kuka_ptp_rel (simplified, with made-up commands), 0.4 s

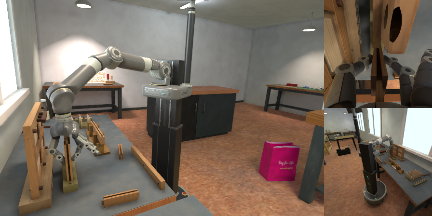R joints 19 76 36 54 -59 73 -155, 774 -39 147, -3 2 -100, -84 54 4, 18, tips 0 -23 175, 30 119 162, 0 18 178, -30 121 160. Torso joints 973. Base. Camera 1246 694 567, -85 -48 -22, -50 87 5

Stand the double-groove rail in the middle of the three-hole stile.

PTP_REL {A1 0.06, A2 -0.45, A3 0.02, A4 0.26, A5 0.08, A6 0.23, A7 -0.06}
GRIP(2.0)
SET_thumb({thumb_x 0.0, thumb_y 5.7, thumb_z -2.3})
SET_index({index_x 0.0, index_y -9.1, index_z 6.9})
SET_middle({middle_x 0.0, middle_y -7.1, middle_z -3.9})
SET_ring({ring_x 0.0, ring_y -8.3, ring_z 6.2})
